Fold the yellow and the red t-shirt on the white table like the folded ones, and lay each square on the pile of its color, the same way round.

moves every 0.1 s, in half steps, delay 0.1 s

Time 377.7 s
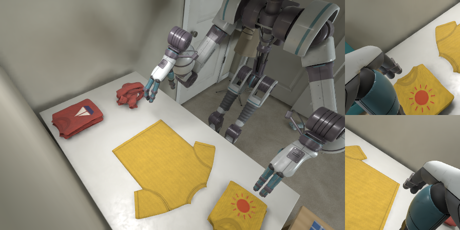C548 R494648419500600500426500433119t521487652i530629654m506630654e531683504 L594659320501600500574499567119t521513652i530371654m506370654e693672380

R501518503t500510501i500491500m500490500e489502528 L486506524t500490501i500509500m500510500
R501524503t500511500i500491500m500489500e498508526 L481508535t500489500i500509500m500511500
R498530504t500511500i500490500m500489500 L476510544t500489500i500510500m500511500
R499536502t500510500i500490500m500489500 L471514550t500490500i500510500m500511500
R501540503t500510500i500489500m500490500 L470516552t500490500i500511500m500511500
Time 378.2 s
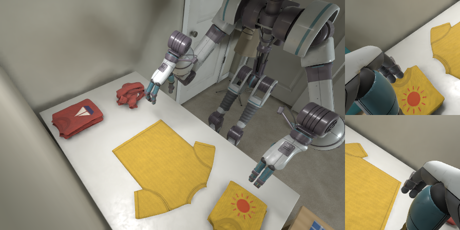C548 R494652419500600500426500433094t522501653i530615655m506616654e530684510 L591660326501600500574499567094t522499653i530385655m506384654e692675383

R500540504t500511500i500489500m500489500 L469518554t500489500i500511500m500511500
R499540506t500510500i500489500m500489500 L471520555t500490500i500511500m500511500
R498540504t500509500i500489500m500489500 L472524553t500491500i500511500m500510500
R498540504t500509500i500489500m500489500 L473526551t500491500i500510500m500510500
R500540504t500509500i500489500m500489500 L472528548t500491500i500506500
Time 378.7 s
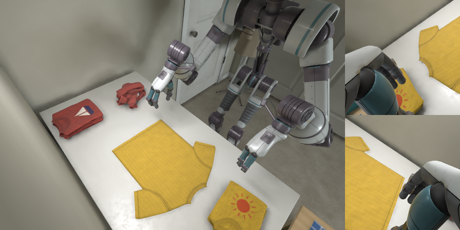C548 R494663420500600500426500433061t522517653i530598655m506598655e535688517 L583665341501600500574499567061t522483653i530402655m506402655e688680388

R501542503t500509500i500494500m500495500 L473528549t500491500i500506500m500505500
R501542503t500509500i500494500m500495500 L474530548t500497500m500504500
R500540504t500501499i500497499m500498499 L475530546501500503500t500497500i500503500
R498540504t501508498i500491498m500494499 L474530543t500496499i500504499
R500540504t500502500i500499500m500498500 L476532544t500499500i500501500m500501500
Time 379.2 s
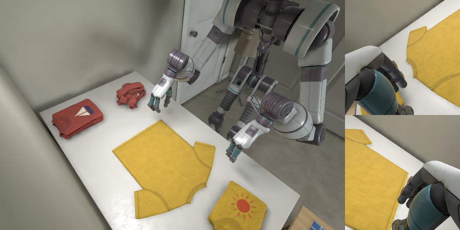C548 R494674421500600500426500433035t522530653i530585655m506586655e540692524 L576673354501600500574499567040t522473653i530413655m506412654e685685394

R500540504t500503500i500499500m500500501 L477534542t500499500
R499540502t500509498i500495499m500497499 L477534542
R499542502500498500500t499500500i500502500m500500501 L478536540500498500500
R500542504m500501500 L479538539
R500540504i500505501 L479538539
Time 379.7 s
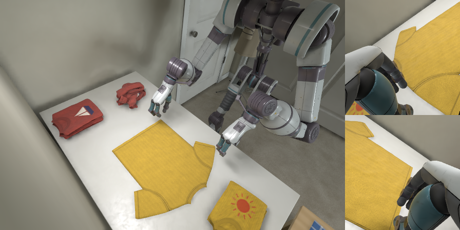C548 R493686422500600500426500432022t522538652i530578653m506582654e544694530 L569683367500600500574500568036t522470653i530414655m506414654e683690402

R500538504t500498501 L480538537
R500542504 L481542533
R500542504 L481546533
R501536503 L483544530
R499530502 L486542524
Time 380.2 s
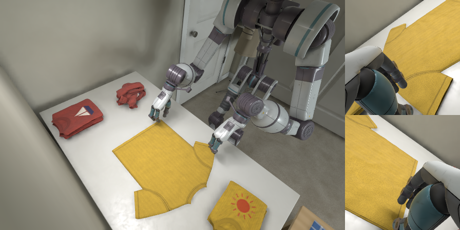C548 R493696423501600500426500432030t521533653i530583654m506584654e549696536 L564693376500600500573500568036t522470653i530414655m506414654e683694411

R499526502 L491536518
R499522502 L493528514
R501514503 L496518509
R500508500 L497512505
L498506504
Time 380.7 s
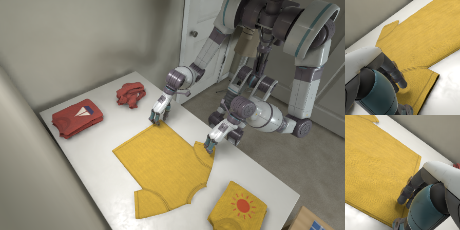C548 R493703424500600500426500432030t521533653i530583654m506584654e551697538 L561703381500600500573500568036t522470653i530414655m506414654e684696416

hold
hold
hold
R500504500 L500502500
R500506500 L500506500
R500510500 L501510498
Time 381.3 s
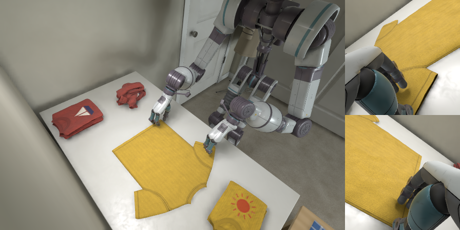C548 R493705424500600500426500432030t521533653i530583654m506584654e551697538 L560704382500600500573500568036t522470653i530414655m506414654e684696416

R500512500 L501512498
R502514501 L500514500
R503512499 L500512500
R501512498 L500510500
R500510500 L501508498
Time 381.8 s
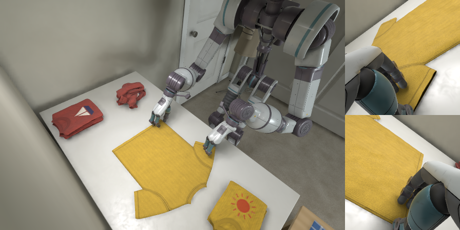C548 R493708424500600500426500432030t521533653i530583654m506584654e553698539 L561708382500600500573500568036t522470653i530414655m506414654e685696417

hold
hold
Rm500500501
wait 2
L500504500
L500506500
Ri500500501
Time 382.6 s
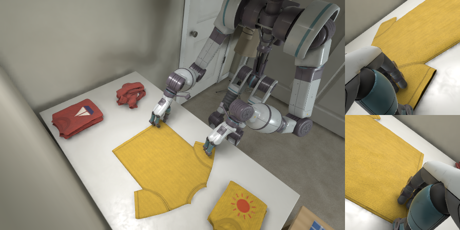C548 R493708423500600500426500432030t521533653i530583654m506583655e553698540 L561709381500600500573500568036t522470653i530414655m506414654e686696418

hold
hold
hold
L498504499
Ri501501500 L498506499
hold
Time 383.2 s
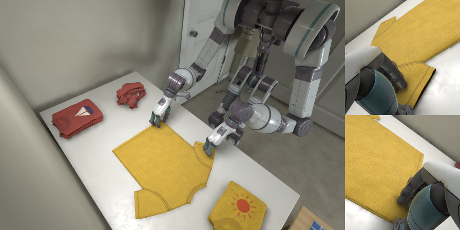C548 R493708424500600500426500432030t521533653i530583655m506583655e553698540 L561709381500600500573500568036t522470653i530414655m506414654e686696418

hold
R498504499t500504500i500494500m500496500 L498504499t500497500i500504500m500503500
R497504496t500505500m500494500 L496504498t500495500i500506500m500505500
R495504496t500505500i499493500 L495504497i500506500m500505500
Rt500505500i500493499m500495500 L495504496t500495500i500506500m500505500
R496504498t500505500i500493499m500495500 L495504496t500496500i500506500m500505500
R496504498t500505500i500493500m500495500 L495504496t500496500i500506500m500505500
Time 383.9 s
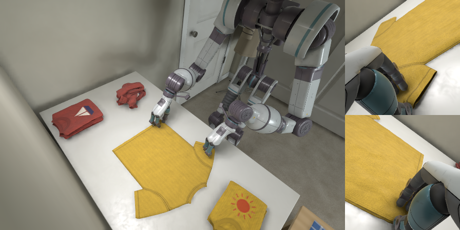C548 R493708423500600500426500432017t521538653i530576655m506577655e552697539 L560709381500600500573500568026t522466653i530420655m506419654e685696418

R497504496t500505500m500495500 Lt500495500i500507500m500505500
R497504496t500505500i500494500m500495500 L497506496t500495500i500507500m500505500
R497504496t500505500i500493500m500495500 L495506496t500495500i500507499m500505500
R497504496t500505500i500493499m500495500 L495506497t500495500i500508499m500505500
R496504498t500506500i500494499m500495500 L495506497t500495500i500507500m500505500
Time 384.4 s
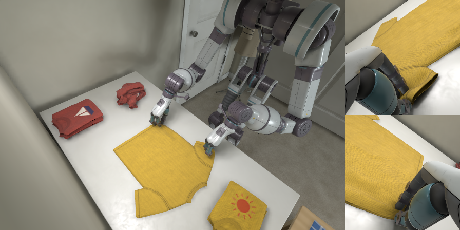C548 R492708422500600500426500432003t522545654i530568655m506569654e552697538 L559709380500600500573500568012t522460653i530429655m506427655e684696417

R498504499t500505499m500495500 Lt500494500i500506500m500505500
Rt500503499m500495500 Lt500494500i500506499m500505500
Rt501511497i499493498m500499499 L498506499t500493500m500505500
Rt502521493i499487495m500497497 Lt500498499m500505500
Rt503530489i498481492m500494496 Lt500491497i500506498m500502499
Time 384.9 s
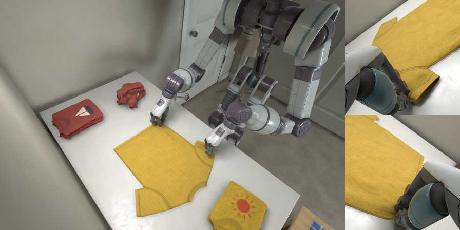C548 R492708422500600500426500432000t521545655i530564655m506563655e552697538 L558709380500600500573500568000t521455655i530436655m506435655e683696417

Rt503531488i498478491 Lt502481493i499513495m500504497
Lt503471490i499518493m500507496
Lt504469488i499520491
Lm501506497
Ri496480491
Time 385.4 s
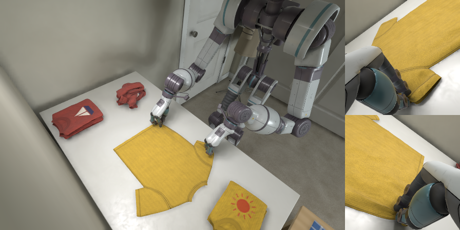C548 R492708422500600500426500432000t520548654i532563655m505561653e552697538 L558709380500600500573500568000t520452653i531437655m505438653e683696417

L501504498
Lt506472489
hold
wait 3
R498500499 L498498499
R498496499 L499490497
